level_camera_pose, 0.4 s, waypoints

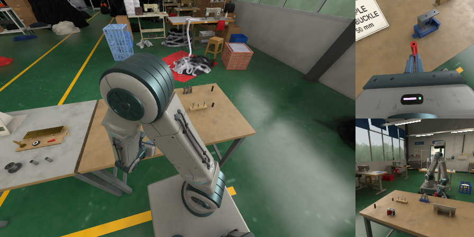R -145 588 344, 21 63 75, 97 -2 -25, 3. Base. Camera 665, 0 75 66, 100 0 0
R464647336521563575597498475003 B500500500

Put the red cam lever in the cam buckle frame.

R435631318498566575600496506000
